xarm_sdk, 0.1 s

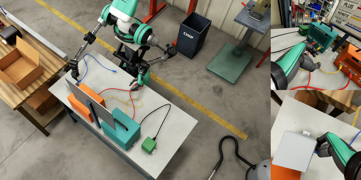R 665 -96 67, 26 56 -78, -11 -79 -61, 0, tips 15 58 114, 22 47 120, 5 55 122, -10 42 58, -21 41 53. L 445 400 196, 71 -41 -57, -51 -86 -1, 28, tips 15 -26 124, 24 -69 125, 6 -68 125, -10 -40 66, -22 -39 59. Base. Camera 1189 1077 1936, -37 -32 -87, -63 77 -1
right.set_servo_cartesian([665.2, -95.8, 67.1, -142.3, -8.3, -14.4])
right.set_gripper_position(0)
right.move_thumb(15.4, 58.4, 113.9)
right.move_index(22.3, 47.1, 120.5)
right.move_middle(5.0, 55.3, 121.8)
right.move_ring(-9.7, 41.9, 58.1)
right.move_little(-21.3, 40.7, 52.8)
left.set_servo_cartesian([445.2, 399.7, 195.8, -179.2, -55.3, -31.3])
left.set_gripper_position(246)
left.move_thumb(14.7, -25.7, 124.1)
left.move_index(23.8, -68.6, 125.4)
left.move_middle(6.3, -68.3, 125.5)
left.move_ring(-9.8, -40.2, 65.7)
left.move_little(-21.7, -39.3, 59.5)
base.move(0.0, 0.0, 0.0)

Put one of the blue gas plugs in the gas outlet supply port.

right.set_servo_cartesian([667.2, -88.6, 65.3, -141.8, -8.3, -14.4])
right.set_gripper_position(52)
right.move_thumb(14.9, 36.4, 122.9)
right.move_index(23.8, 56.1, 125.5)
right.move_middle(6.0, 60.2, 124.6)
right.move_ring(-9.7, 41.7, 59.1)
right.move_little(-21.4, 39.9, 54.5)
left.set_servo_cartesian([446.5, 401.1, 194.6, -179.4, -55.3, -31.1])
left.set_gripper_position(247)
left.move_thumb(14.2, -25.6, 124.4)
left.move_index(23.0, -68.7, 125.4)
left.move_middle(5.8, -68.4, 125.5)
left.move_ring(-9.8, -40.2, 65.3)
left.move_little(-21.5, -39.3, 59.5)
base.move(0.1, -0.1, 0.0)
